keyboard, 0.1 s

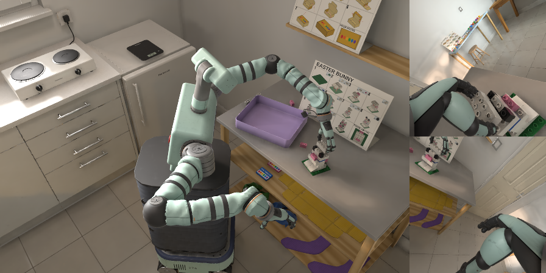R 197 1086 664, 0 100 0, 100 0 8, 81, tips 13 -10 103, 18 89 104, 3 90 105. L 481 1162 1117, 0 100 -1, -35 0 94, 59, tips 13 -6 104, 18 -78 106, 3 -78 105. Base. Camera 1298, -3 70 72, 100 5 0

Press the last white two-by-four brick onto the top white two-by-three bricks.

L> f4 x15
